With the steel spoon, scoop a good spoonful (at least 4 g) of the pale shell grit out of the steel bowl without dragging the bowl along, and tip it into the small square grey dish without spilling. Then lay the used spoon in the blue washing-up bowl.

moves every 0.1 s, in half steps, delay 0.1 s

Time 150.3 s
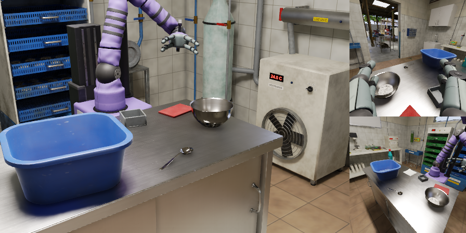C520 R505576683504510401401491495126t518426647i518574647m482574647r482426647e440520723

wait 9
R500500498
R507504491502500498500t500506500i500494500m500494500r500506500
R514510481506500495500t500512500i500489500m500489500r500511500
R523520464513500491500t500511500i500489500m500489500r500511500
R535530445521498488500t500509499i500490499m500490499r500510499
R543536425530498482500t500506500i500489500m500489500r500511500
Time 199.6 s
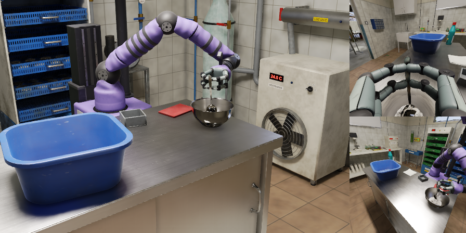C520 R534605635455518412411501546000t518492628i518505627m482510631r482491630e492551682

hold
hold
hold
R498500496
R497500494
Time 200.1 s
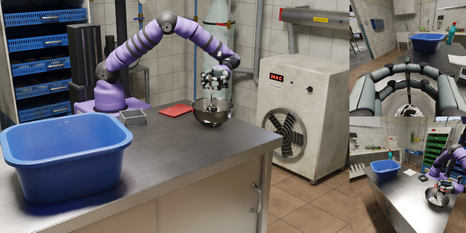C520 R534605636455518412411501546000t518492628i518505627m482510631r482491630e491551683

hold
R498500498
hold
hold
R498492498504500498500
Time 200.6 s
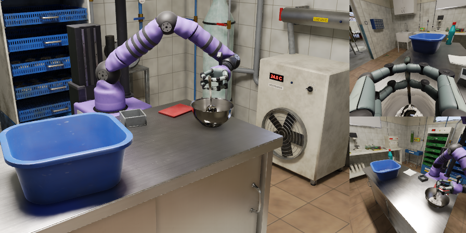C520 R534605635455518413411501546000t518492628i518505627m482510631r482491630e491550682

R495482494508500495500m500492495e481478506
R483472483515502487500e465460507
R476466474524504480500r500506497e448448494
R469466463530504476500
R464470457534502475500
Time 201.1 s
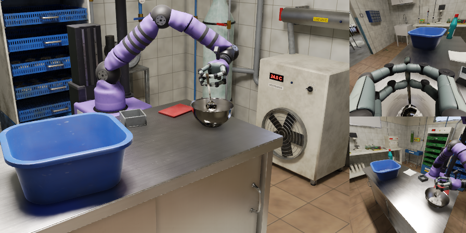C520 R530599630457536417412504548000t518492628i518505627m482511631r482491630e480540681

R460476454534502473500
R458484452535504471500i500499500
R454494452535504469500e420464473
R452502450533504469500
R451514444533506471500
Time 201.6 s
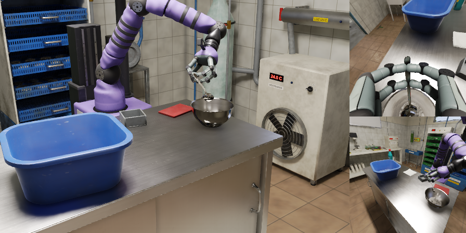C520 R518597617469570436416512554000t518492628i518505628m482510631r482491630e458528675

R449520441532508473500
R445530439530510476500
R441538437530512478500
R443550437531512485500
R443556439531514491500
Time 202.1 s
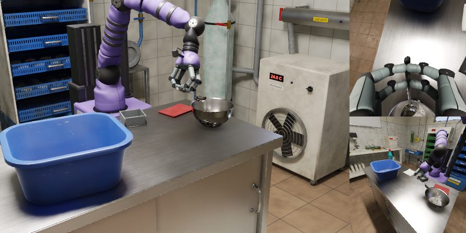C520 R503606602483591462425513565000t518492628i518505628m482510631r482491630e446527666

R447566441532516497500
R448572447536516501500
R454578456538516501500
R459580460538516501500
R467578467534516501500
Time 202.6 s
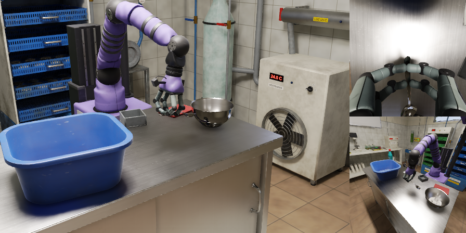C520 R490626588483598497436491576000t518492628i518505628m482510631r482491630e445540644

R472572476532514501500e487574419
R479562486526510500500e482568430
R485552491520508498500e484556448
R492538495516506497500e491546463
R494530497512504499500e494536473
